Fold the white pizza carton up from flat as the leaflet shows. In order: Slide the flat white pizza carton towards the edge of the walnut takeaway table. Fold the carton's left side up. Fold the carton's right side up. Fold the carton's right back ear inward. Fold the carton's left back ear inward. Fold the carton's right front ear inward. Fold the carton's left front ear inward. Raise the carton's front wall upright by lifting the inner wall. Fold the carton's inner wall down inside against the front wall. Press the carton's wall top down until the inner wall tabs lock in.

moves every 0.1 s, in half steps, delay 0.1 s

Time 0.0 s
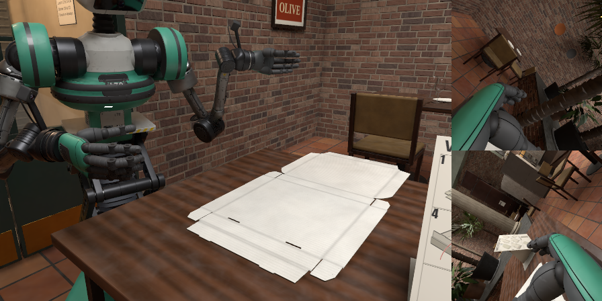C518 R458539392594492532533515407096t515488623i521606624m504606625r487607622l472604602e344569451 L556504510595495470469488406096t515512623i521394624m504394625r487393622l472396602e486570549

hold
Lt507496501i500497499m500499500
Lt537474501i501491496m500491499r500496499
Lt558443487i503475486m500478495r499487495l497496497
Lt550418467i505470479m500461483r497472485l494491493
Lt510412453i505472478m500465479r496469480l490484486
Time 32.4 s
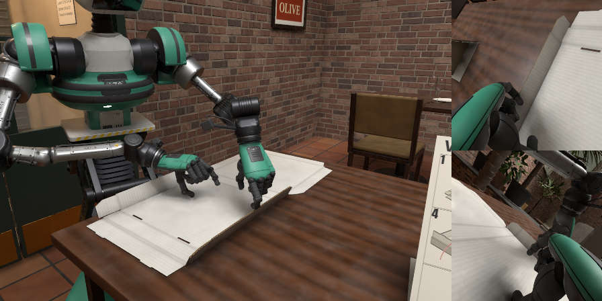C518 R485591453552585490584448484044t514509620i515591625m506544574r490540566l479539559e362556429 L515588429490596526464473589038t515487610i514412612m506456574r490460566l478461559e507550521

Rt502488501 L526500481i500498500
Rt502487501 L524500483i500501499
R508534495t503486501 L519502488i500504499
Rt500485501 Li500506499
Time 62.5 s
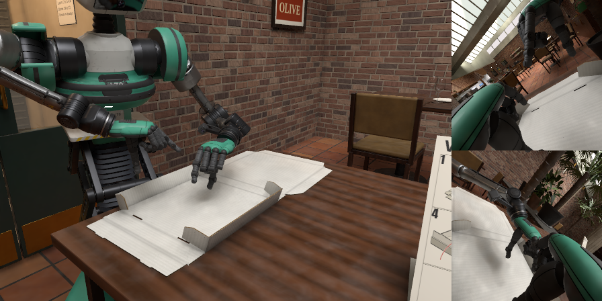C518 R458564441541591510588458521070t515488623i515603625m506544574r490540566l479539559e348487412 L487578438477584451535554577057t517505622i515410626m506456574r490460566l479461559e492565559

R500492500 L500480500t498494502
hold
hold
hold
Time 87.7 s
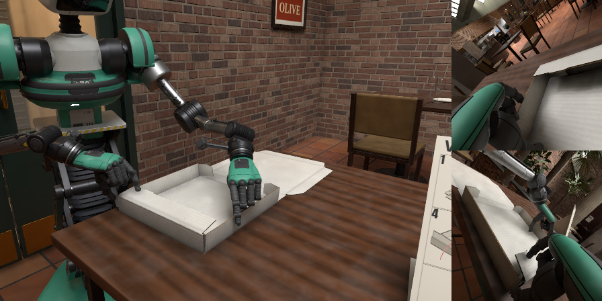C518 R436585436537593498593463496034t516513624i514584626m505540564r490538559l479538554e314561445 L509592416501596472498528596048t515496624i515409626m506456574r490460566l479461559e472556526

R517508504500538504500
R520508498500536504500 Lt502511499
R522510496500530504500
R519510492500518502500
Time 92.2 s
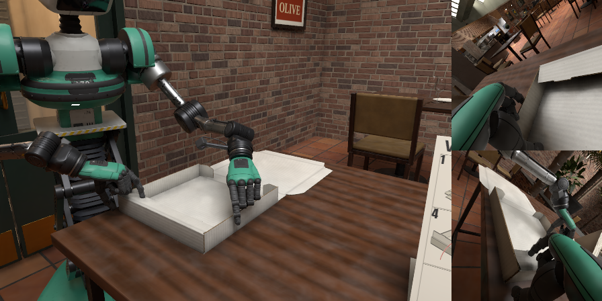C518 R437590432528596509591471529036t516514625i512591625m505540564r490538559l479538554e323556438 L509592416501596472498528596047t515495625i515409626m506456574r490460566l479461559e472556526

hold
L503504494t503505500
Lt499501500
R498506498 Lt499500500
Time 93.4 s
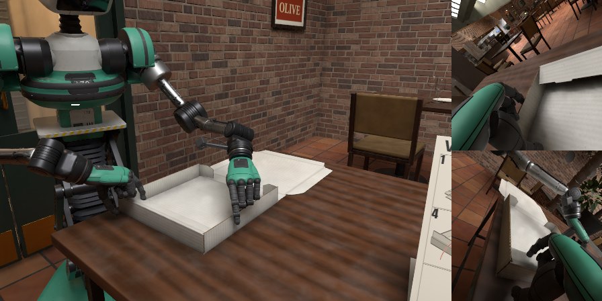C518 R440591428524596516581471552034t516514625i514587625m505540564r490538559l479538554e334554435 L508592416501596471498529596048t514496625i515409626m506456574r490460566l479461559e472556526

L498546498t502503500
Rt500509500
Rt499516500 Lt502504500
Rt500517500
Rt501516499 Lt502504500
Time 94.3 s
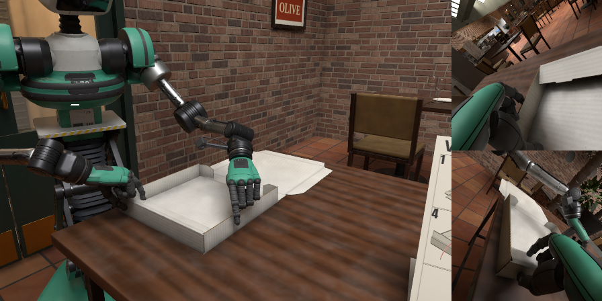C518 R440591428524596516581471552011t517538624i515588625m505540564r490538559l479538554e334554435 L508592416501596472498528596048t514496624i515409626m506456574r490460566l479461559e472556526

Rt502521492
Rt502522491
R507510493500500502500t502522491
Rt501521491 Lt504503501
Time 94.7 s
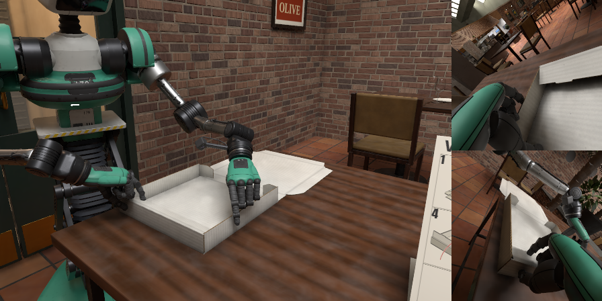C518 R439591428524596516581471552008t517543623i515590625m505540564r490538559l479538554e334554435 L508592416501596472498528596049t514497624i515409626m506456574r490460566l479461559e472556526

hold
hold
R517508492495500509500
R523508490492500515500
R525510491486500524500
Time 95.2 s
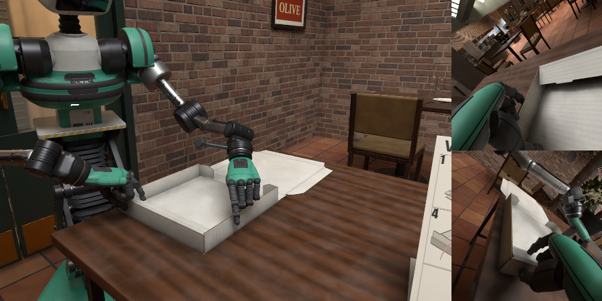C518 R439591427523596515580473553006t517545623i515591625m505540564r490538559l479538554e335554434 L508592416501596472498528596049t514496624i515409626m506456574r490460566l479461559e472556526

R523512494483500528500
R522512496479502532500
R520514496478502535500
R520514498478502537500
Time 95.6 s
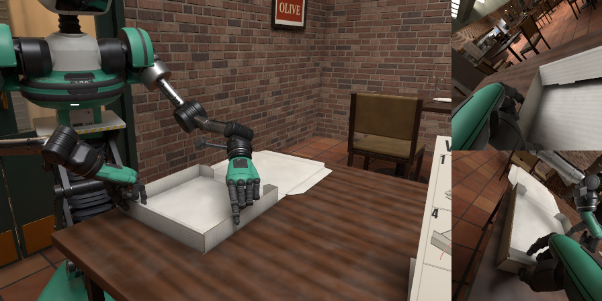C518 R440591426506600504583493556004t518545623i515588625m505540564r490538559l479538554e341549431 L508592416501596471498529596048t513496624i515409626m506456574r490460566l479461559e472556526

R518514498478502537500
R516510500479502534500
R514510499481502530500
R514510499488500519500
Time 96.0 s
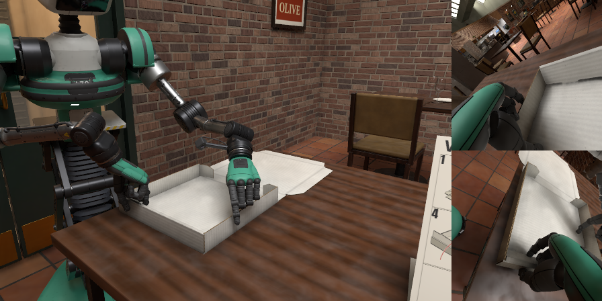C518 R441592426483598489582520554003t517545623i514586625m505540564r490538559l479538554e351544429 L508592416501596472498529596048t514496624i515409626m506456574r490460566l479461559e472556526

hold
R510508497498500504500
hold
Rt498499500i501496500m501504510r500502507l500501505
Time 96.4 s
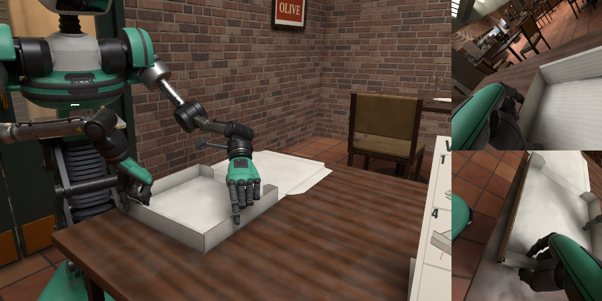C518 R441592426475596484580529553003t517545623i514586625m505540564r490538559l479538554e355542429 L508592416501596472498528596049t514496624i515409626m506456574r490460566l479461559e472556526

R508508495t499510496i502484499m501504508r500503505l500502503
R508506495t501521489i503473496m501503503r500503501l500502500
R503504492500500500500t503528485i503472495m500500497r500500497l501501497
R501502492502500498500t503530485i503473495m500500497r500500497
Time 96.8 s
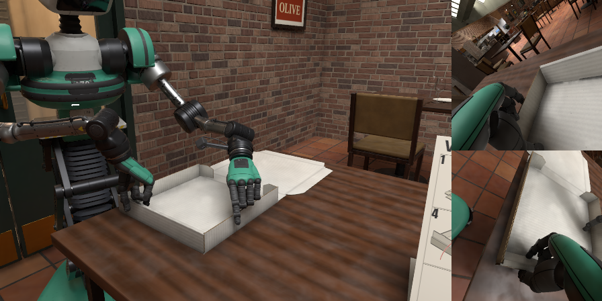C518 R442592426475596484580530553005t516543624i515581625m506544571r490541563l479539557e355542429 L509592416501596472498528596048t515496624i515409626m506456574r490460566l479461559e472556526

R501500490504502498500m500500497r500500497l501501498
R501500492506502495500t503528486m500500497l500501498
R501500492507500491500m500500497r500501497l500500498
R501500492509500487500m500500497l500500498
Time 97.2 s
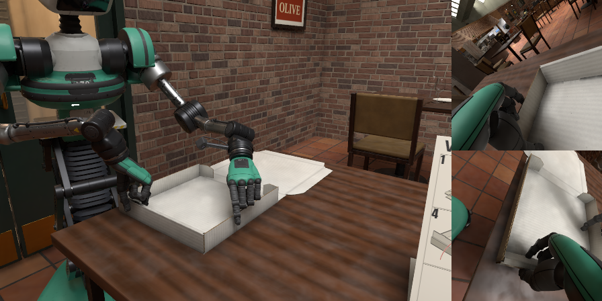C518 R441592426478597486581526553002t517546623i515582625m506543567r490541559l479540554e353543429 L509592416501596472498528596048t515496624i515409626m506456574r490460566l479461559e472556526

R501500492510500483500
R501500494512502481500t503524487i502472495m500501498r499501498l500501499 Lt503504500
R499500494514502480500
R501502494514500482500 L496544500494500501500
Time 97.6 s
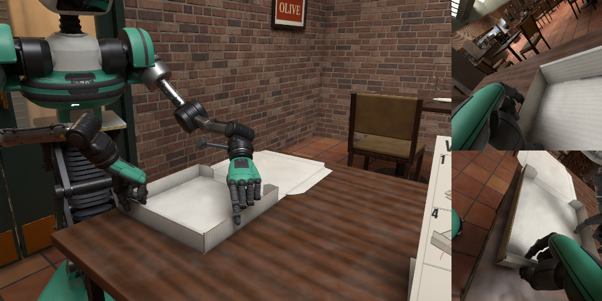C518 R441592425490599493583512555000t517547623i516580625m506544564r490541557l479541552e347546429 L509592416501596472498528596049t515496624i515409626m506456574r490460566l479461559e472556526

R503502494509500489500t504525486i502476494m500501499r500501499l500501499 L498538500494492501500
Rt504528487i502474494 L500530502494484501500
L502522502494478501500
L502512502494476503500
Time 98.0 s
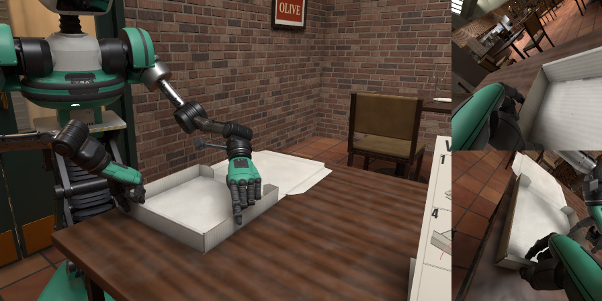C518 R441592425499600500583501555000t516548623i516578625m506545563r490542556l478542551e343548430 L509592416503596471492529595049t514497624i515409626m506456574r490460566l479461559e471557527

Rt505529485 L504488502496474502500
R504502498 L506460499496472500500
L500430496t501501500
L485420490498498500500t498498500
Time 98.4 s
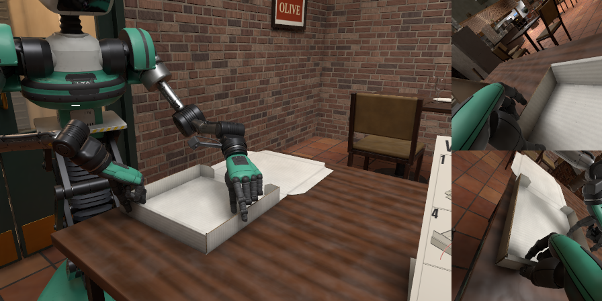C518 R441592425499600500583501555000t516549624i515578626m506545562r490543556l478542551e344548430 L511588416507596472475529592052t518500624i515409626m506456574r490460566l479461559e469560529

L463436472500510500500
L441464454502518500500t498498500
L428486443502520500500
L427492439502520500500
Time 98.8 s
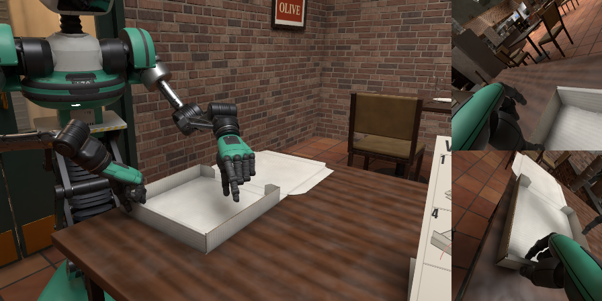C518 R441592425499600500583501555000t516549624i515578626m506545562r490543556l478542551e344548430 L505576412507595471477530593050t516498624i515409626m506456574r490460566l479461559e469557524

Rt507527485 L427498439502522500500
L427500441502522500500
L432502447502518500500
L439502454502516500500e496474466
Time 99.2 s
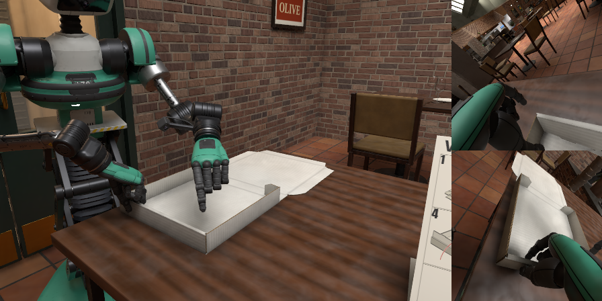C518 R441592425499600500583501555000t516549624i515578626m506545562r490543556l478542551e344548430 L488575398502596472494528596050t515498624i515409626m506456574r490460566l479461559e466554514

L452508465500514500500e510472477
L469512475500510500500e511478487
L485512488e505490493
hold
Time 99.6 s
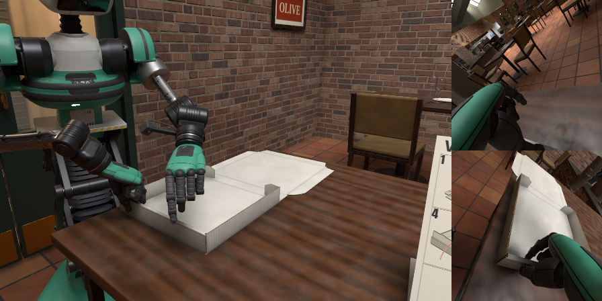C518 R441592425499600500583501555000t516549623i515579626m506545562r490543556l478542551e344548430 L478576390499596473503527596050t515498624i515409626m506456574r490460566l479461559e466549508

hold
hold
Rt508527485
hold
L502500500500502500500
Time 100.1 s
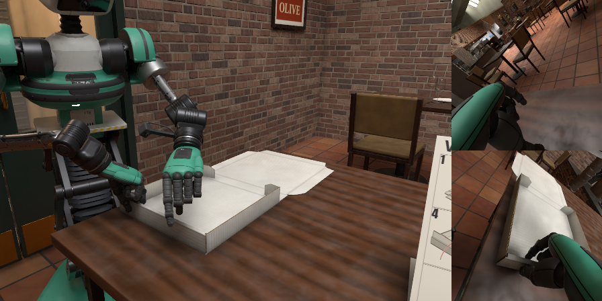C518 R441592425499600500583501555000t516549623i515579626m506545562r490543556l478542551e344548430 L477577390499596473503527596050t515498624i515409626m506456574r490460566l479461559e466548508

hold
hold
hold
R498502498509502491500e490502501
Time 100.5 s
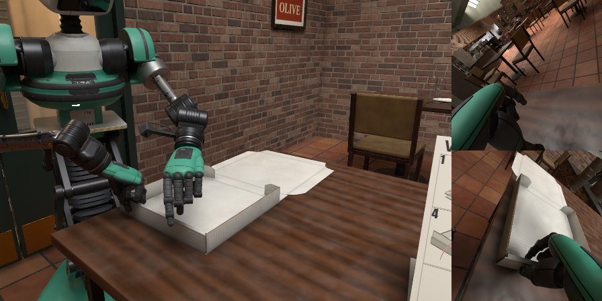C518 R441592425499600500583501555000t517549623i515579626m506545562r490543556l478542551e344548430 L477577390499596473504527596050t515498624i515409626m506456574r490460566l479461559e467548508

R496504496520502484500
R495504494526502479500 L500500500
R497504494526502479500
R498502496517502486500
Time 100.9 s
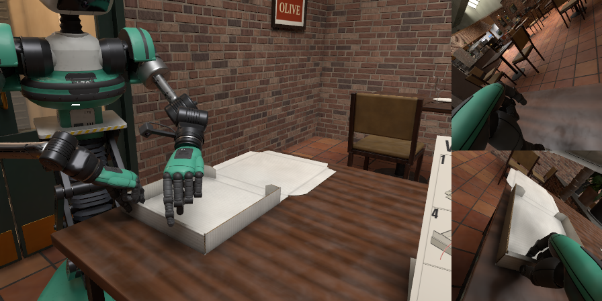C518 R441592425510599514583484554000t517551623i515579626m506545562r490543556l478542551e341549431 L477577390499596473504527596050t515498624i515409626m506456574r490460566l479461559e466548508

hold
R500498500t508524487i502472493
hold
hold
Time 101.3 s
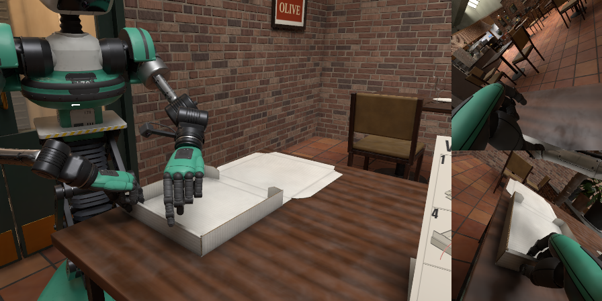C518 R441592425514597519582478553000t518552623i515579626m506545562r490543556l478542551e340551433 L477577390499596473504527596050t515498624i515409626m506456574r490460566l479461559e466548508

hold
hold
hold
R500498500500500500500
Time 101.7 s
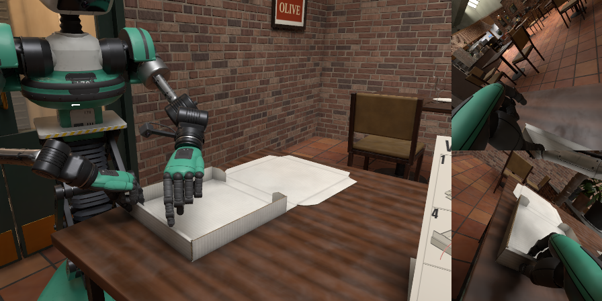C518 R441592425514597519582478553000t520552623i514579626m506545562r490543556l478542551e340551433 L477577390499596473504527596050t515498624i515409626m506456574r490460566l479461559e466548508

hold
Rt504523487
hold
hold
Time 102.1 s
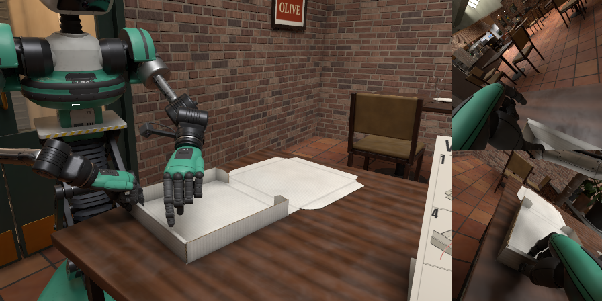C518 R441592425514597519582478553000t520552623i514579626m506545562r490543556l478542551e341551433 L477577390499596473504527596050t515498624i515409626m506456574r490460566l479461559e466548508

Li500499500
Lt500503500i500496500
Rt503523488 Lt500508500i500490499
Lt500512499i500488498
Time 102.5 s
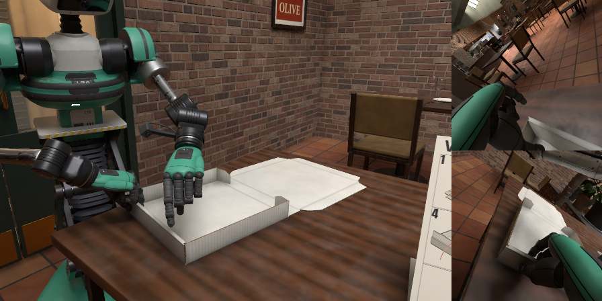C518 R441592425514597519582478553000t520552623i514579626m506545562r490543556l478542551e341551433 L477577390499596473504527596053t515499624i515406626m506456574r490460566l479461559e466548508

Lt500511499i500490498
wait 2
Lt500501500
Rt502522487i504472493
L497500506500504500500t500490501i500505501
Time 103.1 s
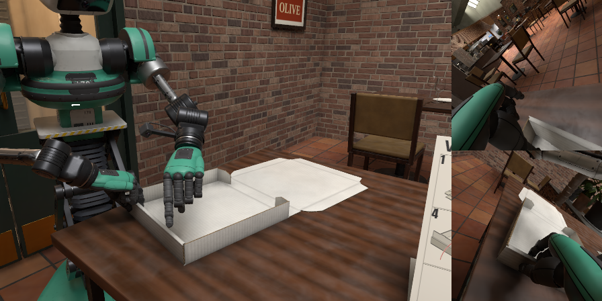C518 R441592425514597519582478553000t520552623i514579626m506545562r490543556l478542551e341551433 L477577390499596473504527596072t515512623i515394624m506456574r490460566l479461559e466548508

L490502515498514500500t500488502i500511502
L484504522496522500500t500486501i500512501
L482504524496524500500i500513500
L484504524498524500500i500512500
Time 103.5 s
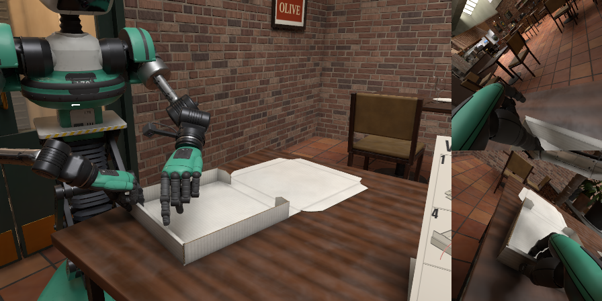C518 R441592424514597519582478553000t520552622i514579626m506545562r490543556l478542551e340551433 L475577392497596472512528595056t515502624i515405625m506456574r490460566l479461559e467549510

Rt501522488 L484506524498526502500i500512500
L482506522498526502500t500499498i500512500
L484506524498524500500t500493499i500505500
L484504524498524500500t500489500i500505500
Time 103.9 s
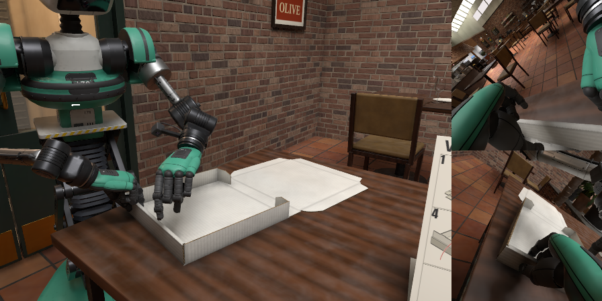C518 R441592425514597519582478553000t520552622i514579626m506545562r490543556l478542551e340551433 L472579397491595471529530591043t515496625i515420625m506456574r490460566l479461559e469550513

L484506524498524500500t500488500
L486510518498520502500t500498500i500505500
L489514511498512502500t500490499i501514498m500500498r500500498l500500498
L495520507t500498500i500499500m500501500r500500499l500501500
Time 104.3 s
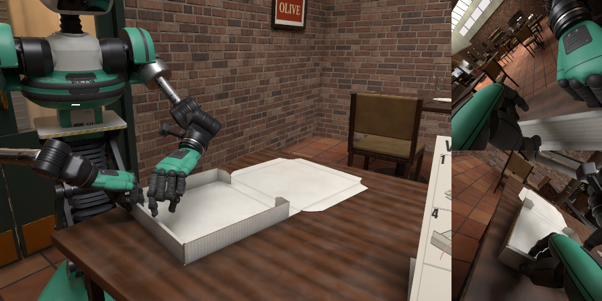C518 R441592425514597519582478553000t520552622i514579626m506545562r490543556l478542551e340551433 L469580402486595471543532584029t515485624i515425625m506456574r490460566l479461559e469551515

L498528502500502500500t500494500i500502500m500500499
Rt500522489i504471493 L500534500t500501501i499493501m500500501r500500501l500500501
L498534498t500501500
L500530500
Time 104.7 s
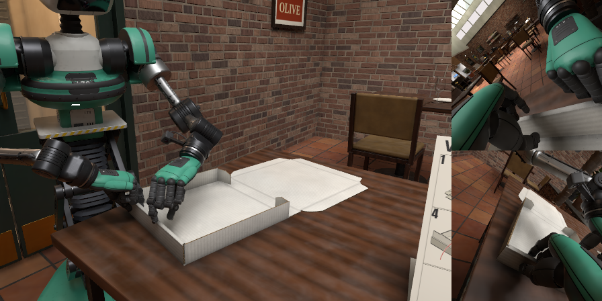C518 R441592425514597519582478553000t519552623i514579626m506545562r490543556l478542551e340551433 L468586402485595471545532583022t515480624i515429625m506457573r490460565l479461559e468553515

L500522500
L500514502i500499500
L500506500
hold
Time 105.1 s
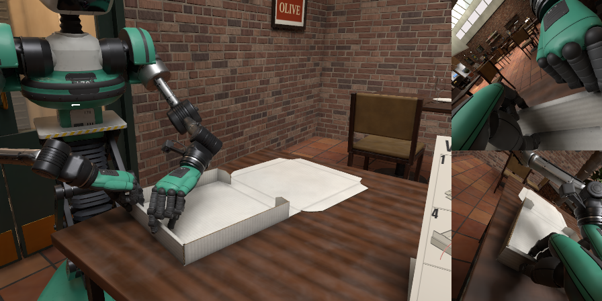C518 R441592425514597519582478553000t519552623i514579626m506545562r490543556l478542551e340551433 L468591402485595471545532583026t515482624i515425626m506457574r490460566l478461559e467554515

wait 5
Rt499522488 L498498500
hold
hold
Rt499519490i504475494r500501500
Rt498510495i503483497m500500499r500501499l500500499 Lt500497500i500504500
Rt497506497i502488498 L498502498500504500500t500495500i500506500
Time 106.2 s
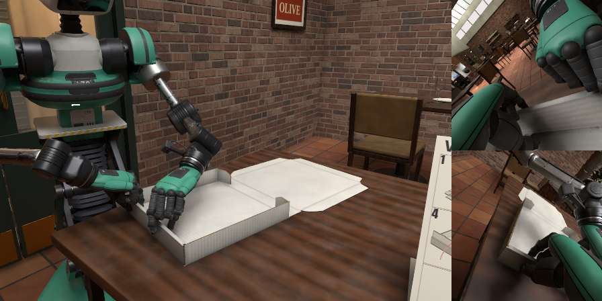C518 R441592425514597519582478553000t518552623i514579626m506545562r490543556l478542551e340551433 L468591402485595471545532583026t515482624i515425626m506457574r490460566l478461559e466554515

L497506494500506500500i500506500
Rt498508496m500500501l501500500 L497506494t500496500i500506500
R500500500 L500504496t500496500i500506500
Rt499511496r500500501 L500504500i500506500
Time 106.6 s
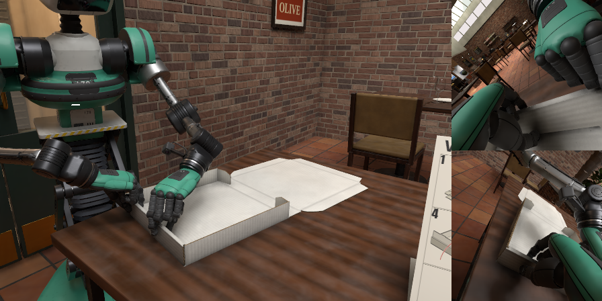C518 R441592425514597519582478553000t517549623i514578625m506545562r490543555l478542550e340551433 L467592401484595472547532582018t515477624i515431626m506457574r490460566l478461559e466553513

Lt500496500i500502499
Lt501491498i502511497m500500499r500500499l500500499
L500502500t502480494i504522492m500500497r500500497l501500497
L498502498t503472490i505530488
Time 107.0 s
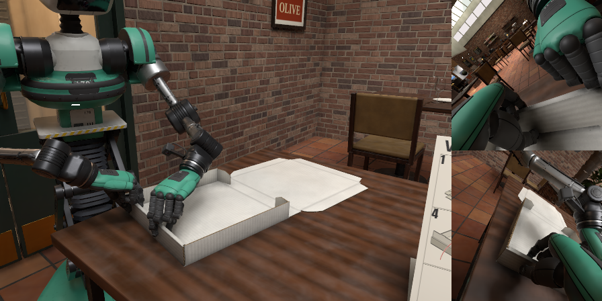C518 R441592425514597519582478553000t517550624i514578625m506545563r490543556l478542550e340551433 L467592401484595472547532582014t515474624i515434625m506457574r490460566l478461559e466553513

Lm500500497r500500497l501499497
L496502498t503474490i504528488m500500497r500500497l501500498
Lt504474490m500500497l500500498
Lm500500497r500500497l500500498
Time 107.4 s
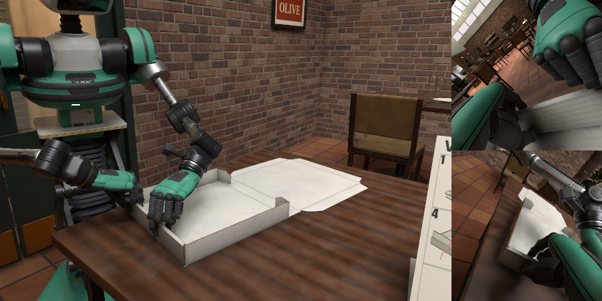C518 R441592425514597519582478553000t517550624i515578625m506545563r490543556l478542550e340551433 L467592401485595472547532582009t514471624i516438625m506456570r490460562l479460556e466553512

Lm500500497l500500498
Lm500500497r500499497l500499498
hold
Lt505474490m500500497r500499498l500499498
hold
Rt499508497i501492499
Rt500503499i500497500 Li505526489m500499499r499499499l500499499
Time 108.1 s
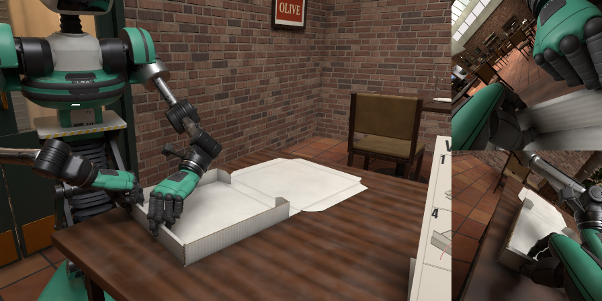C518 R441592425514597519582478553000t517550624i515578625m506545563r490543556l478542550e340551433 L467592401485595472547532582009t514471623i516438625m507456564r490459557l478459551e466553512

Rt500499500i500501500
Rt500499500i500501500
Rt500498500i500502500 Lt506474491r500498499
Rt500498499i500502500
Rt499491499i500506500m500499502r500499501l500499501
Rt498485499i500505500m500499505r500499502l500499503
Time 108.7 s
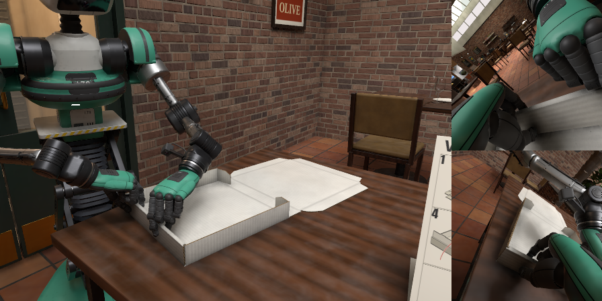C518 R441592425514597519582478553001t518547623i514581625m506545563r490543556l478542550e340551433 L467592401485595472548532582009t514471623i515438625m507455563r490457556l478458551e466553512

Rt498481501i501502500m500500506r500498506l501497504
Rt499483501i501498500m500500506r500499504l501498506
Rt499489501i500496500m500500506r500499507l500499503
Ri500496500m500499505r500499505l500500502
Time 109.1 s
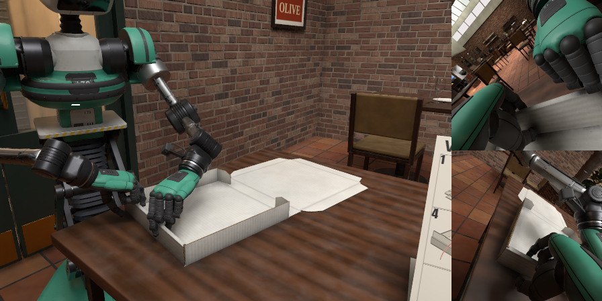C518 R441592425514597519582478553022t516527624i515583625m506544570r490541561l479539556e340551433 L467592401485595472548532582010t514471623i515438625m507455563r490457556l478458551e466553512

Ri500496500l500500502
Ri500496500l501499502
Rt500499500i500495500r500500501l500500502
Rl500500502
Ri500496500
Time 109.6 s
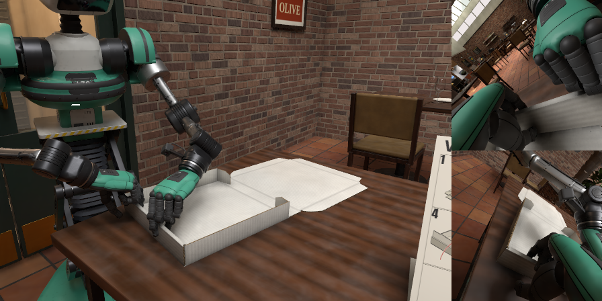C518 R441592425514597519582478553022t515523624i515578625m506544574r490540566l479539558e340551433 L467592401485595472548532582009t514471623i515438625m507455563r490457556l478458551e465553512

Ri500496500
Lt507474490
Ri500496500
hold
